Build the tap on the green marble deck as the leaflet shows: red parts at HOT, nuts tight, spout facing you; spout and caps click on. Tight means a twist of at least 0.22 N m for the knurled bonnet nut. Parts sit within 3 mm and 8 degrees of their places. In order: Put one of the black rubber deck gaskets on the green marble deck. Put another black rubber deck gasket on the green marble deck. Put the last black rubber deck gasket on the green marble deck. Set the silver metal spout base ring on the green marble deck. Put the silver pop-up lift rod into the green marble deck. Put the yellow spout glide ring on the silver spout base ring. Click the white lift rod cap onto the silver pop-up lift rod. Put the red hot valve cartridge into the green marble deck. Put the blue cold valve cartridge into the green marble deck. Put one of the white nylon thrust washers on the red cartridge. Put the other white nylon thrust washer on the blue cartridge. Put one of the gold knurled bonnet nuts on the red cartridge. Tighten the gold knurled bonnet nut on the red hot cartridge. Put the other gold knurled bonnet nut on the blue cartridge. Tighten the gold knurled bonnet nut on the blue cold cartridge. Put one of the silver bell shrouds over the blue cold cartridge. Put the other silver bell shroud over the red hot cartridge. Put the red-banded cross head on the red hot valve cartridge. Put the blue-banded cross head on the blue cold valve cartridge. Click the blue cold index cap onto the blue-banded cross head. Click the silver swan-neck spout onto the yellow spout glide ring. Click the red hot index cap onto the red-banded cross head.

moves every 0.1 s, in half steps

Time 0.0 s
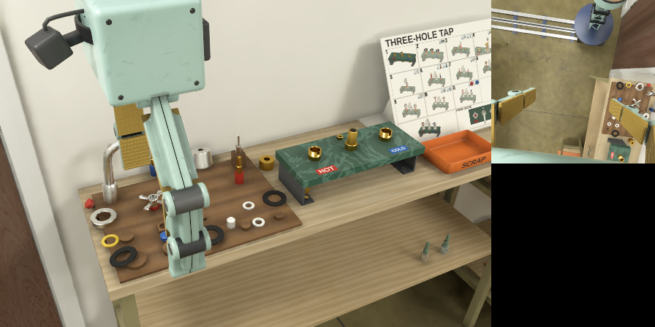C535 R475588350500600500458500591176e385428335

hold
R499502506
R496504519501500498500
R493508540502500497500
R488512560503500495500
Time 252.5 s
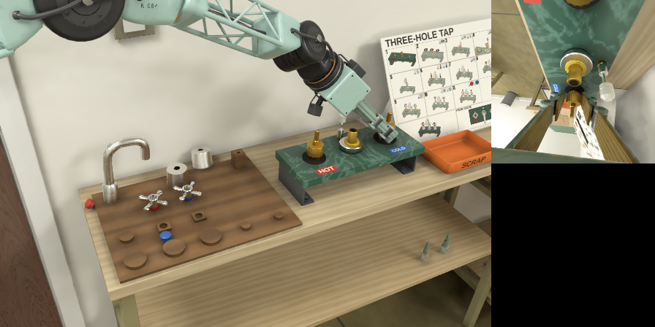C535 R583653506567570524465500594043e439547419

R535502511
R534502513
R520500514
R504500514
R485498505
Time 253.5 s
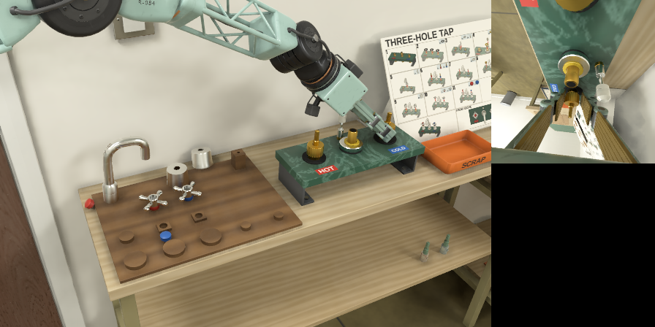C535 R581653506567570525465500594042e439546419

R517502494
R528500503
R536500510
R534500513
R521500515
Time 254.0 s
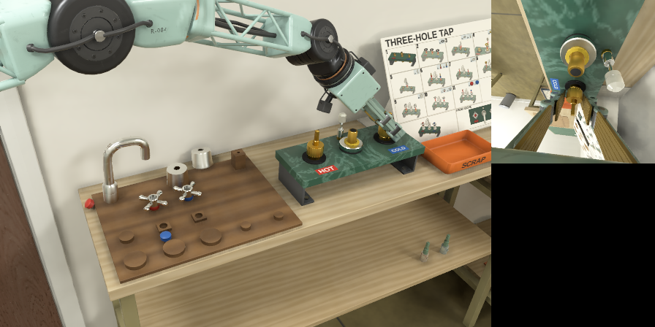C535 R587654507565572524466500594042e441559419

R504500514
R485500505
R475498495
R467498490
R466498487
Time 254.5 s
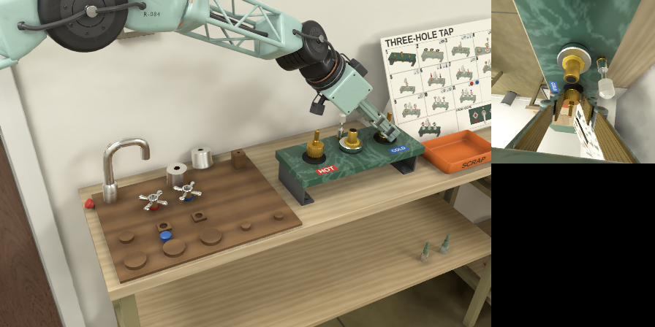C535 R584654507567570525466500594043e439551420

R479500485
R496500486
R517502494
R528502503
R535500511
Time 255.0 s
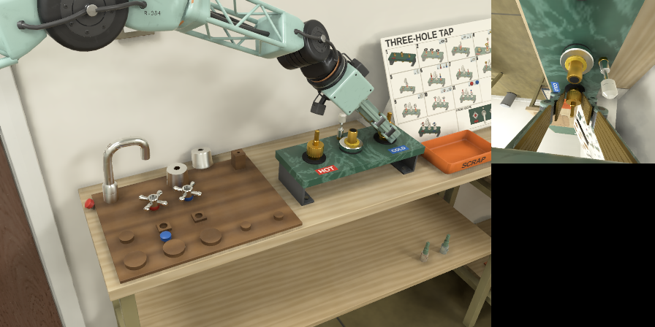C535 R584654506566571524466500594043e440551419

R535500511
R520500514
R504500514
R487500506
R474500496
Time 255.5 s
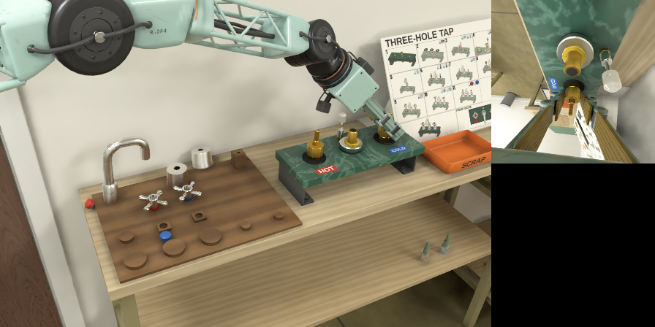C535 R587654508566571524466500594043e441560420

R465498489
R465498489
R476498493
hold
hold
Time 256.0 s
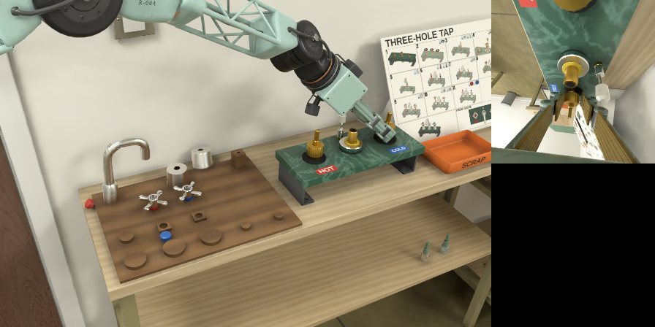C535 R581653506567570525466500594043e438546420

R501500494
R506500490
R517500494
R529500506
R535502511
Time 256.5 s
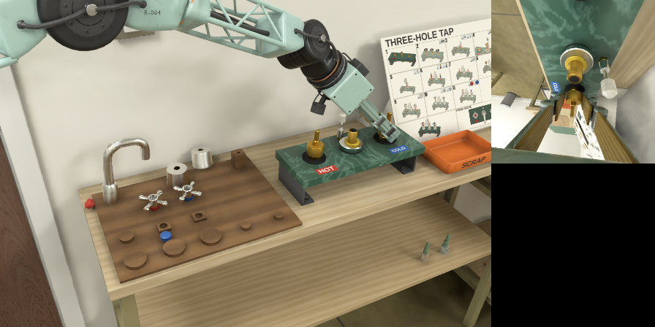C535 R585653506566571524466500594043e440551419

R535502511
R520500514
R504500514
R485500505
R474500496
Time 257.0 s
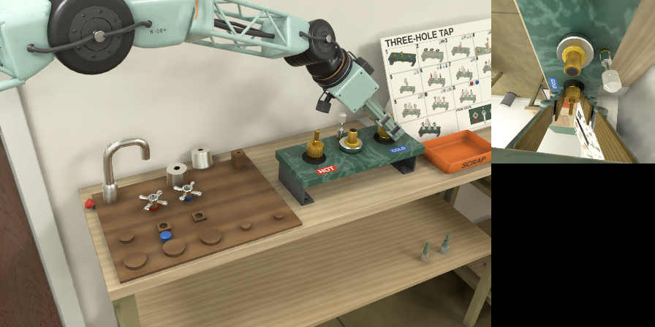C535 R586654508566571524466500594043e440559420

R465500489
R466498487
R479498485
R496500486
R517500494
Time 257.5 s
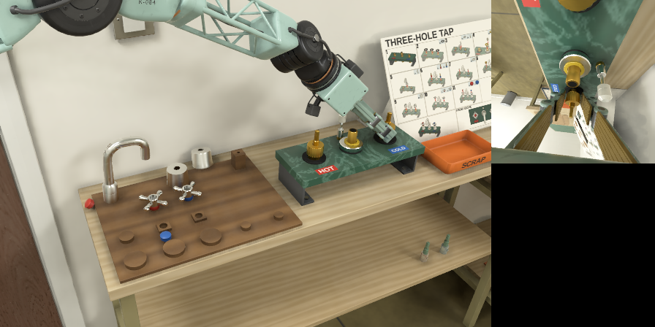C535 R581653505567570524466500594042e439545419

R530502504
R535502511
R533500510
R520500514
R504500514
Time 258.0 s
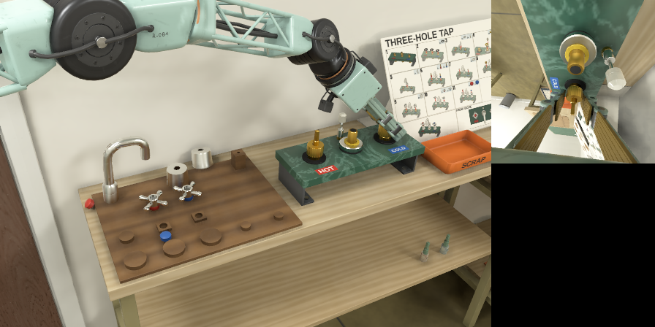C535 R588653508565572524466500594042e441561419

R487500506
R475500495
R465498489
R465498489
R480498486
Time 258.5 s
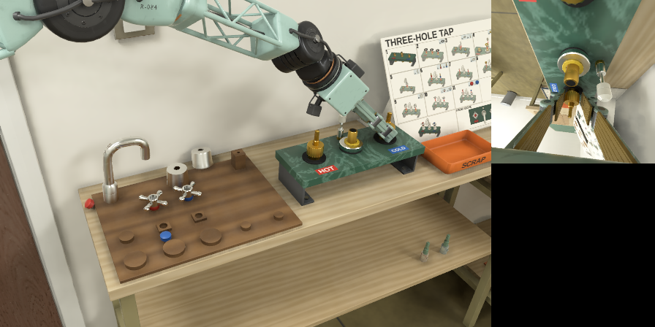C535 R581654506567570525465500594043e439548420

R496500486
R516500493
R528502503
R535502511
R534500513
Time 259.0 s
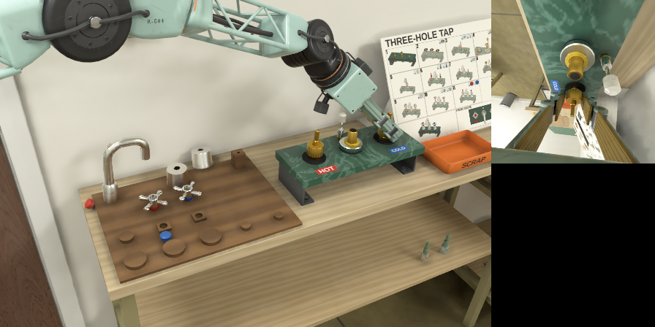C535 R586653507566572524466500594043e440555419

R522500513
R504500514
R485500505
R474498496
R467498490
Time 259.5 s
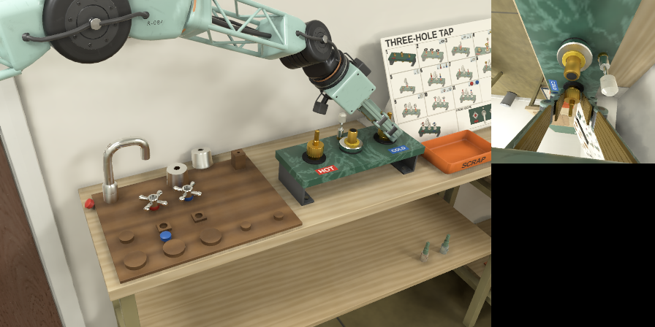C535 R585654508567570524466500594043e440555420

R467498490
R480500491498494503500
R497500494498486503500
R507500495500482504500
R508500498500480504500
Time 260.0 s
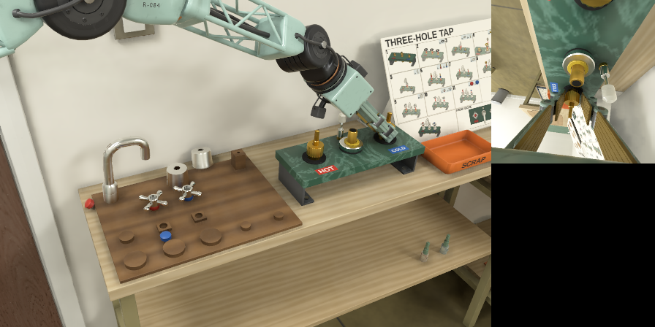C535 R582654506564571530457500590043e440546417

R508500498500480504500
R507500500501480503500
R505500499501478503500
R505500499499476502500
R505498499501476503500
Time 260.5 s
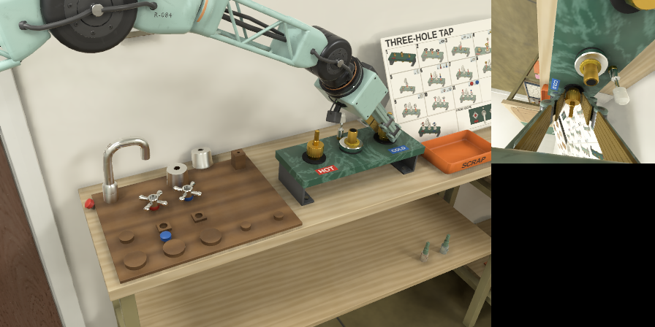C535 R584654506556573540440501580042e445548411

R504498498501474503500
R502498497501472503500
R502500497502468501500
R500500496502466501500
R500500496503468502500
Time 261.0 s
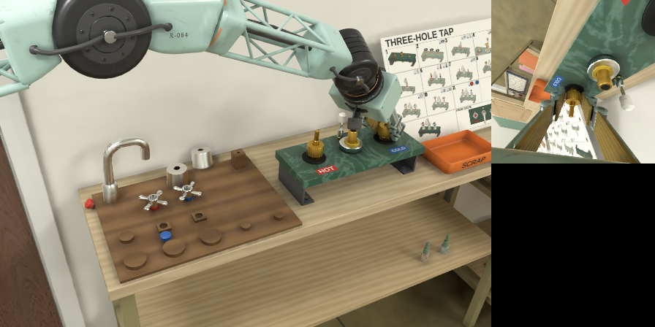C535 R584653505543574553421501562042e450553404

R502498497503472502500
R500502496503478502500
R500502500502488501500
R501500498
hold
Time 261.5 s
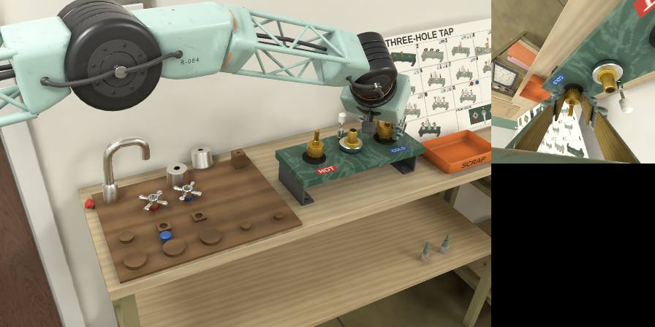C535 R584653504535574558414501552042e453563400

R501500498502500501484
hold
R500500500
hold
hold
hold
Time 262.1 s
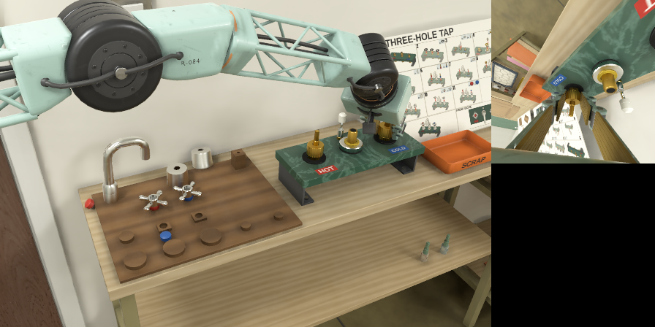C535 R584653504535573558414500552038e454563400

R499502502500512500500
R498502503500526500500
R496502502500532500500
R496502502501526503500
R496502502501522505500
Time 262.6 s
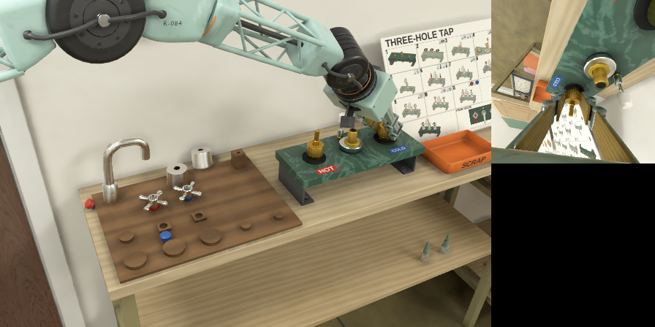C535 R583653505549573548429501571038e448549406

R496502502501524505500
R496502502502524501500
R496502502503520502500
R496502502502520504500
R499502502502522504500
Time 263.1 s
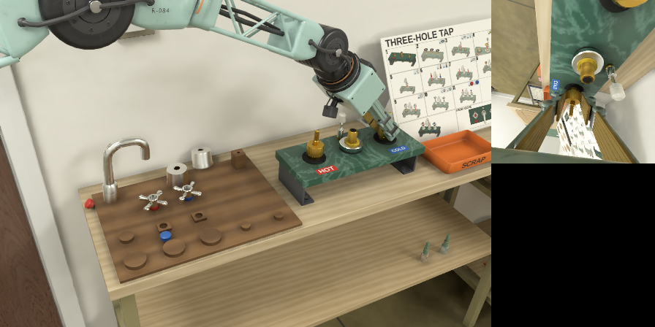C535 R583653506558574533449502586037e444547413

R498502503503522499500
R498502503503518502500
R499502502502512504500
hold
hold
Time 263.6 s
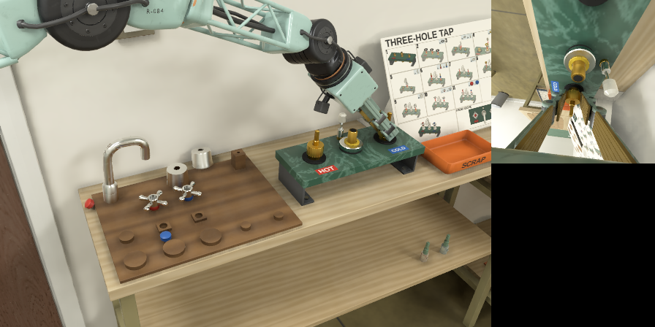C535 R583653506563573528459500591037e441550417

hold
R499502502500516504500
R498502503499530502500
R497502505499536497500
R499504506504528498500
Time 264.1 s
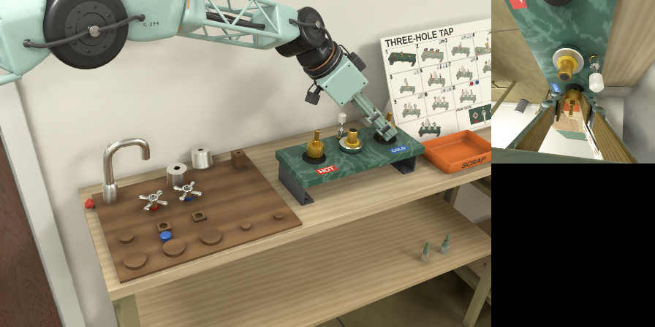C535 R582653507566574514478502598037e437559424

R498502503504514500500
hold
hold
hold
R500502500501500503510
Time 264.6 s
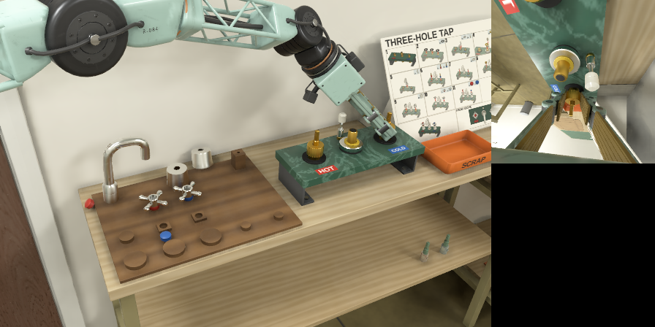C535 R582653507567573511484501599037e437563425

R500502500502500501505
hold
hold
R500500500500496500500
R498500496499484497500
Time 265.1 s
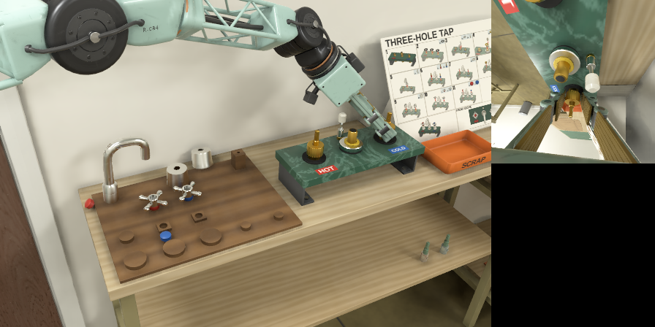C535 R582653507567573512481500598042e437562425

R494500494500476496500
R491502492502474497500
R491504492503480499500
R497500489502488501500
R508498495
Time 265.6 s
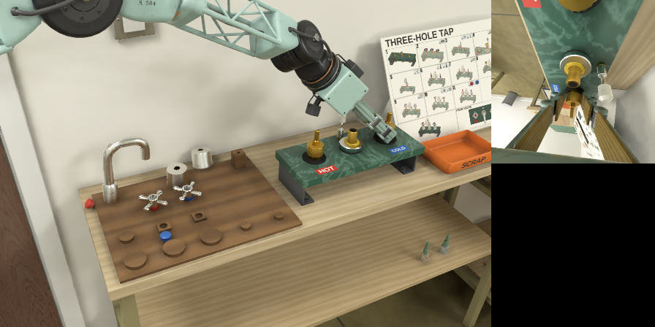C535 R581653505567570524465501594043e439546419

R521500503
R532502509
R535502511
R528502512
R512502514
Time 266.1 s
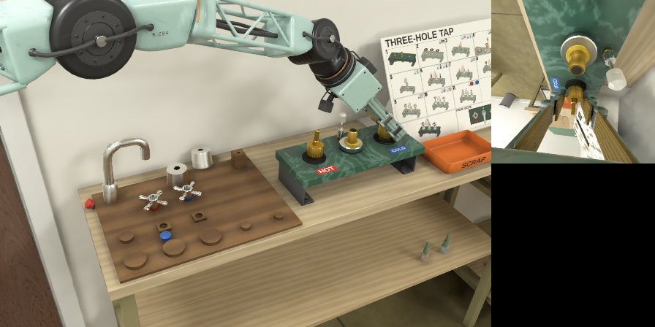C535 R588653507565572524465500594042e441561419

R494500510
R478500501
R470498492
R465498489
R471500490499498502500
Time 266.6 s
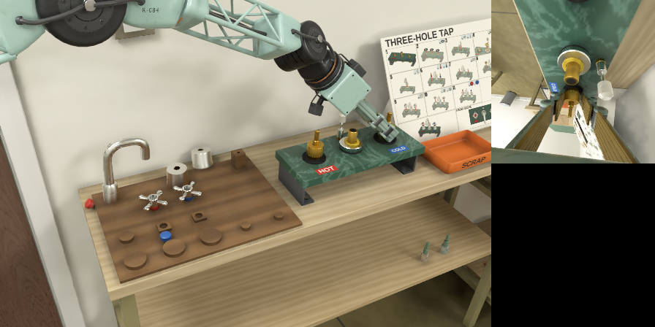C535 R583654507567570525465500594043e439549420

R489500491498490503500
R503500495500484504500
R508500498500482504500
R507500500500480504500
R508500498500478504500
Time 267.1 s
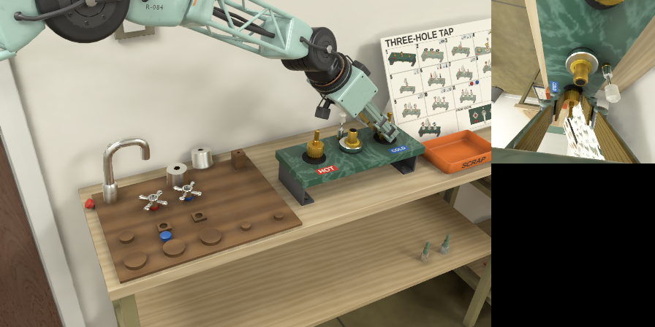C535 R583653506561572533452500588042e442546415

R508500498501478503500
R504500500501478503500
R504500500499476502500
R505498499499474502500
R502500497502474501500
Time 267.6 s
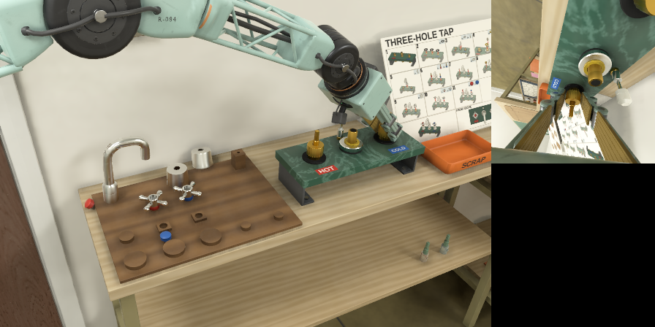C535 R584653506552573544435501576042e446549410

R502498497503472502500
R501500494501468503500
R503500495501466503500
R501500498503468502500
R502498497503474502500
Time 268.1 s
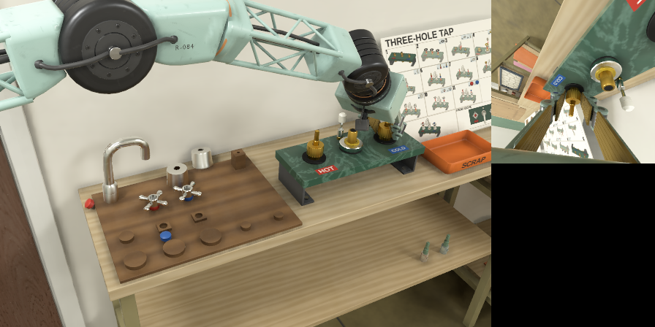C535 R584653504538574555417501556042e452558402

R499502497503484502500
R498502499502492501500
hold
hold
R501500498503500499484
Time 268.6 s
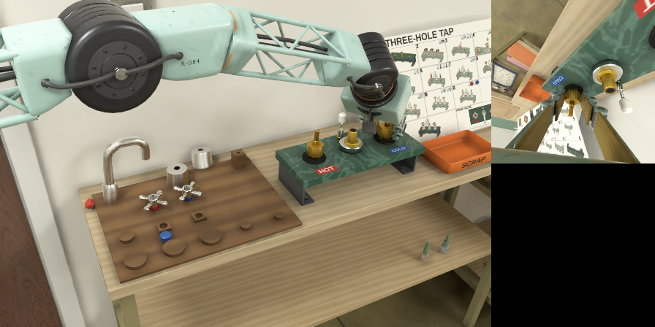C535 R584653504535574558414500551042e454563400

hold
hold
hold
R499500502499506502500
R499500502499518502500
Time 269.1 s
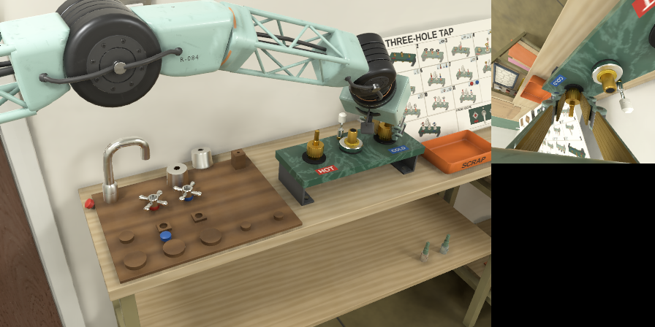C535 R584653504536573558415500553038e453561400

R498500503500528500500
R498500503500530500500
R495500504501526503500
R496500502502522504500
R496502502503522502500
